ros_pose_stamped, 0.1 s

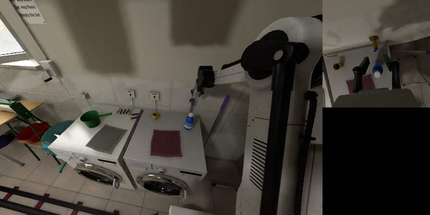R 849 52 1149, 37 -1 -93, -4 -100 -1, 45. Base. Head 9 40. Camera 64 214 1643, 75 13 -64, 16 -99 0
pose: {position: {x: 0.8486, y: 0.0515, z: 1.1488}, orientation: {x: 0.982, y: -0.019, z: 0.190, w: 0.000}}
gripper: {position: 0.0448}
base: {forward: 0.0000, left: 0.0000, turn_left: 0.000}
head: {pan: 0.165, tilt: 0.700}

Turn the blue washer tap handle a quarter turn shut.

pose: {position: {x: 0.8598, y: 0.0566, z: 1.1346}, orientation: {x: 0.982, y: 0.000, z: 0.189, w: 0.001}}
